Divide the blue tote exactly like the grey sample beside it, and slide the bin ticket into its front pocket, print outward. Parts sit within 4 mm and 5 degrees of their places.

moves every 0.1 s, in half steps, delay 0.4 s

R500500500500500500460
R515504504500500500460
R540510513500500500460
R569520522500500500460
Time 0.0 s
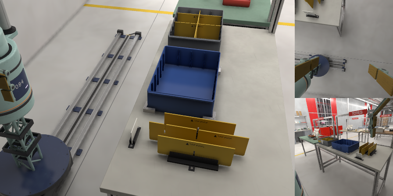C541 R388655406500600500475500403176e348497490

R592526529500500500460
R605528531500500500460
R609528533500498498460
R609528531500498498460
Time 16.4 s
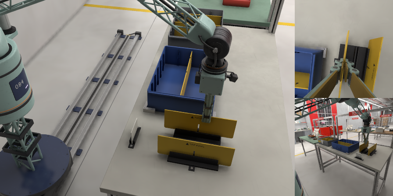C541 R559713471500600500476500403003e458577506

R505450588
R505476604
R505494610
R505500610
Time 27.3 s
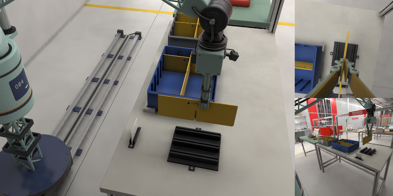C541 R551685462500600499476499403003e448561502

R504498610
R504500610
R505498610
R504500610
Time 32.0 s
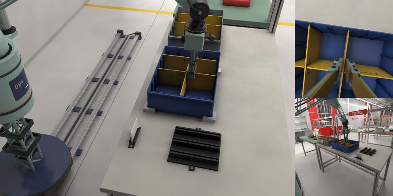C541 R553722554500600500475500403018e460565554

R500464500
R495436495
R488418483
R471422463
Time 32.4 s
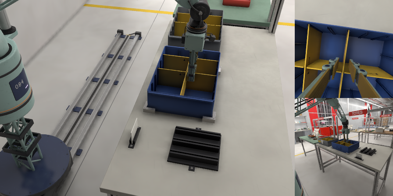C541 R553722554499600500475500403040e460566554

R454442439
R442470422
R437488413
R433498414500500502500
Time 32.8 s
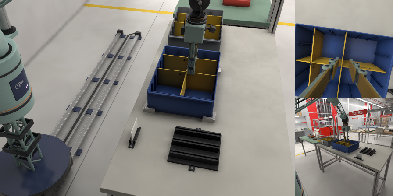C541 R552708552500600500476500403040e456558553

R435500413
R435500413
R435500415
R435500415
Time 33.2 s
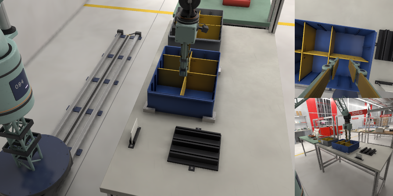C541 R540702535501600500476500403040e447546545

R435498413
R433500414
R435500415
R435504415
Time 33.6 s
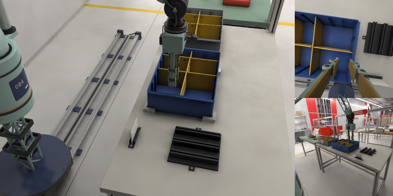C541 R526702517501600501476501403040e440539534

R435512415
R437522415
R438530419
R444540424
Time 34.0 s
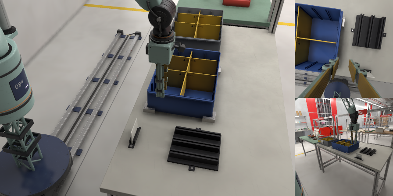C541 R513702499501600501476501403040e433534523

R450546436
R461540448
R471530463
R481518478
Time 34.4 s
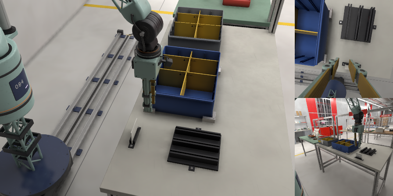C541 R500708482501600501476501403040e429533511

hold
R500500500498500500500
hold
hold
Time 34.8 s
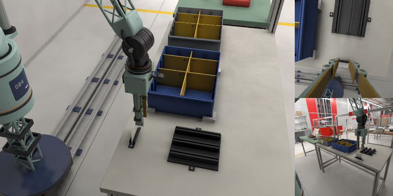C541 R492715472500600501475501403040e428536502

hold
hold
hold
hold
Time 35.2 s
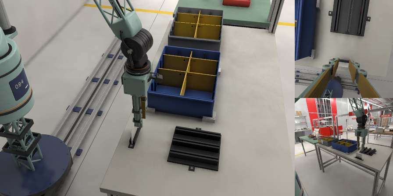C541 R492716471500600500476500403040e428536502

R492502503500500500540
R482504504500500500540
R477506507500500500540
R477508507500500500540
R477508507500500500540
R477508507500500500537
R477510507
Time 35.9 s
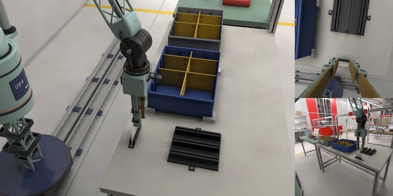C541 R490716472500600500476500403045e428536502

R481514506
R484518504
R488522503
R494526501
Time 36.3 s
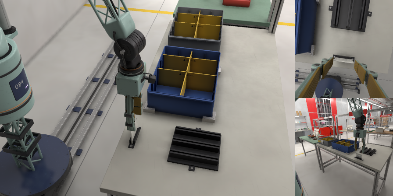C541 R485717473501600500476500403090e426535502

R498526500
R500524500
R500522500
R500516500
